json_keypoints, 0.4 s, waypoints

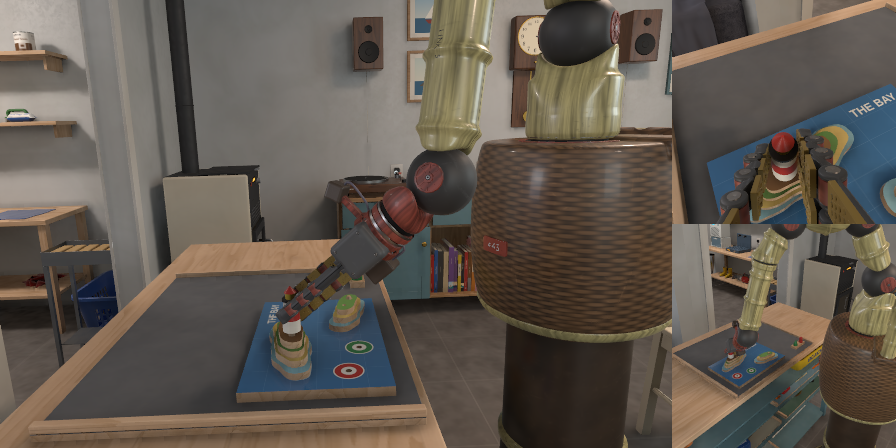R 605 55 109, 53 -53 -67, -71 -71 0, 24. Base. Camera 789 678 368, -37 -91 -21, -92 38 -3
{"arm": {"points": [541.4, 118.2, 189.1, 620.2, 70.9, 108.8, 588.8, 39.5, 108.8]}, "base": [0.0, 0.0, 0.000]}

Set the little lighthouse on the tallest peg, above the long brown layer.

{"arm": {"points": [541.8, 117.4, 181.7, 616.5, 66.1, 101.4, 593.4, 42.9, 101.4]}}
